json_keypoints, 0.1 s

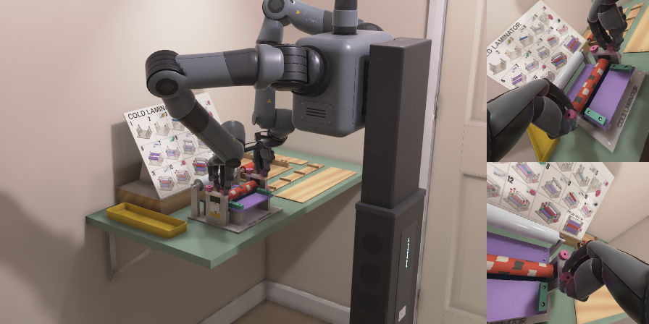R 388 -119 124, 0 0 -100, 88 -47 0, 16, tips 17 30 123, 25 62 124, 6 63 123, -14 42 57. L 388 89 126, -1 0 -100, -88 47 0, 16, tips 17 -30 123, 25 -64 125, 6 -62 124, -14 -43 56. Base. Camera -740 1518 799, 56 -77 -31, -80 -59 0
{"right": {"points": [387.4, -119.2, 244.4, 371.9, -110.7, 124.4, 403.3, -127.6, 124.4], "thumb": [16.7, 30.1, 122.9], "index": [24.8, 61.6, 123.9], "middle": [5.6, 62.9, 123.5], "ring": [-13.5, 42.5, 56.6]}, "left": {"points": [388.8, 89.4, 245.5, 372.1, 97.7, 125.6, 404.3, 80.5, 125.5], "thumb": [16.8, -30.0, 123.2], "index": [25.0, -63.9, 124.8], "middle": [5.6, -62.0, 123.9], "ring": [-13.5, -42.6, 56.5]}, "base": [0.0, 0.0, 0.000]}

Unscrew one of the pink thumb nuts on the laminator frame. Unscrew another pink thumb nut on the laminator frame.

{"right": {"points": [387.1, -120.2, 244.2, 378.0, -115.4, 124.2, 396.1, -125.2, 124.2], "thumb": [18.7, 50.1, 115.9], "index": [23.8, 51.6, 120.9], "middle": [5.6, 53.9, 119.5], "ring": [-13.4, 42.4, 56.0]}, "left": {"points": [389.1, 88.6, 245.3, 379.2, 93.8, 125.3, 398.4, 83.5, 125.2], "thumb": [18.9, -42.0, 120.2], "index": [24.0, -56.0, 122.7], "middle": [5.6, -59.1, 122.7], "ring": [-13.4, -42.3, 56.7]}}
